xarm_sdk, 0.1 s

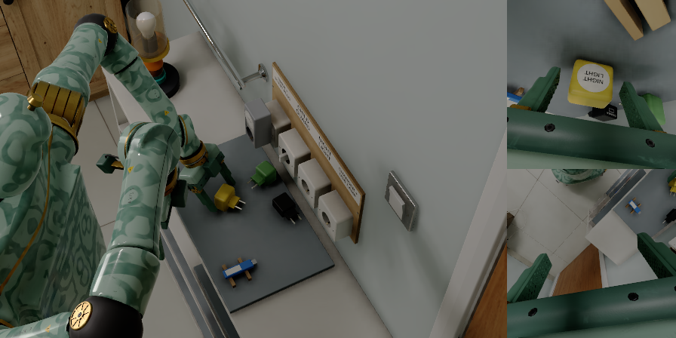R 281 48 1315, 0 0 -100, 0 100 0, 110. L 292 432 826, 46 -18 -87, 37 93 0, 76. Base. Camera 548 -656 2507, -9 57 -82, 99 13 -2
right.set_servo_cartesian([281.0, 47.6, 1315.0, -180.0, 0.0, 180.0])
right.set_gripper_position(850)
left.set_servo_cartesian([291.9, 432.1, 825.8, 179.8, 29.9, 158.0])
left.set_gripper_position(591)
base.move(0.0, 0.0, 0.0)

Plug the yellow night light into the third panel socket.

right.set_servo_cartesian([281.1, 47.5, 1315.0, -180.0, 0.0, 180.0])
left.set_servo_cartesian([298.2, 428.9, 813.6, 179.8, 29.8, 158.0])
base.move(-0.1, -0.1, 0.0)
